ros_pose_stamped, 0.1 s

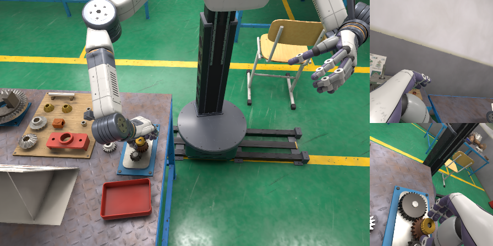R 493 -412 835, -1 0 -100, -78 62 0, 38, tips 15 20 124, 21 73 125, 4 72 125, -12 73 122, -28 75 109. L 603 -5 1183, 9 -89 -44, -93 8 -36, 96, tips 15 12 123, 21 -106 124, 4 -106 125, -13 -107 122, -28 -104 102. Base. Camera 1004 -337 1547, -62 10 -78, 15 99 0
right_pose: {position: {x: 0.4926, y: -0.4116, z: 0.8350}, orientation: {x: 0.434, y: -0.901, z: 0.000, w: 0.004}}
right_gripper: {position: 0.0379}
right_thumb: {thumb_x: 0.0154, thumb_y: 0.0197, thumb_z: 0.1242}
right_index: {index_x: 0.0206, index_y: 0.0733, index_z: 0.1255}
right_middle: {middle_x: 0.0039, middle_y: 0.0721, middle_z: 0.1249}
right_ring: {ring_x: -0.0125, ring_y: 0.0733, ring_z: 0.1218}
right_little: {little_x: -0.0279, little_y: 0.0755, little_z: 0.1095}
left_pose: {position: {x: 0.6030, y: -0.0050, z: 1.1832}, orientation: {x: 0.502, y: -0.685, z: 0.456, w: 0.266}}
left_gripper: {position: 0.0960}
left_thumb: {thumb_x: 0.0150, thumb_y: 0.0120, thumb_z: 0.1231}
left_index: {index_x: 0.0211, index_y: -0.1056, index_z: 0.1242}
left_middle: {middle_x: 0.0040, middle_y: -0.1062, middle_z: 0.1253}
left_ring: {ring_x: -0.0126, ring_y: -0.1069, ring_z: 0.1215}
left_little: {little_x: -0.0281, little_y: -0.1044, little_z: 0.1022}
base: {forward: 0.0000, left: 0.0000, turn_left: 0.000}

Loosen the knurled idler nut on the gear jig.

right_pose: {position: {x: 0.4916, y: -0.4124, z: 0.8350}, orientation: {x: 0.177, y: -0.984, z: 0.001, w: 0.000}}
right_gripper: {position: 0.0370}
right_thumb: {thumb_x: 0.0154, thumb_y: 0.0200, thumb_z: 0.1242}
right_index: {index_x: 0.0205, index_y: 0.0728, index_z: 0.1255}
right_middle: {middle_x: 0.0039, middle_y: 0.0725, middle_z: 0.1249}
right_ring: {ring_x: -0.0124, ring_y: 0.0741, ring_z: 0.1218}
right_little: {little_x: -0.0279, little_y: 0.0759, little_z: 0.1094}
left_pose: {position: {x: 0.6025, y: -0.0051, z: 1.1836}, orientation: {x: 0.502, y: -0.685, z: 0.457, w: 0.265}}
base: {forward: 0.0000, left: 0.0002, turn_left: 0.000}
